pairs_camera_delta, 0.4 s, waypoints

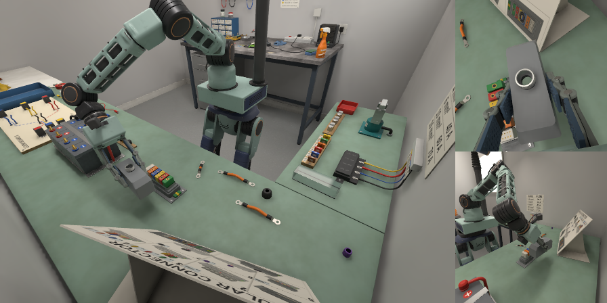R -290 73 629, 51 85 9, -70 47 -54, 51. Base. Camera 1406, -4 -78 -62

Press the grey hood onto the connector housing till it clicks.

position x=+3 y=+1 z=+12 rotation rx=-0.1 ry=-4.8 rz=-3.6 grip=-11 | base forward=+0 left=+0 turn_left=+0.0
